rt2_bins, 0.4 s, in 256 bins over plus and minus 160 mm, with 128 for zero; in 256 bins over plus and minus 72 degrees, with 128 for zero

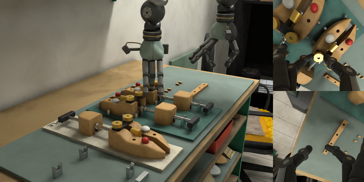R 379 -283 1037, 0 0 -100, 85 52 0, 31, tips 0 -25 145, 23 102 130, 0 23 146, -23 103 129. L 541 -64 991, 0 0 -100, 58 -81 0, 20, tips 0 20 145, 23 -82 144, 0 -17 146, -23 -82 144. Base. Camera 52 790 1320, 51 -79 -34, -84 -54 1

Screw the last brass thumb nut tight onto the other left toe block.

0 128 128 128 128 128 128 193 128 128 128 128 128 128 128 128 128 128 128 128 128 128 129 128 128 193 211 128 135 130 128 128 128 128 118 130 128 127 128 128 128 128
